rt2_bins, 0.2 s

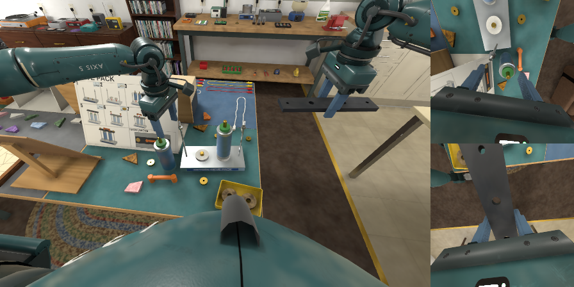R 507 -246 1104, 0 -1 -100, 99 11 0, 47. L 483 197 1016, 0 0 -100, -97 24 0, 72. Base. Head 6 49. Camera 107 8 1379, 66 7 -75, 10 -99 0

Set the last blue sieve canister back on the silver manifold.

0 128 128 128 128 128 128 172 119 146 123 127 127 116 87 128 128 128 128 128
